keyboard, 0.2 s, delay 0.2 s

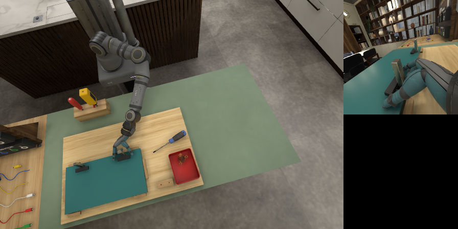R -325 870 175, 21 51 -83, -96 -4 -27, 60, tips 13 -10 103, 13 89 104, 5 36 63. Base. Camera 1774, -7 90 42, 100 8 0

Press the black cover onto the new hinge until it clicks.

> x20 thumb 0 -3 0 index 0 -5 0
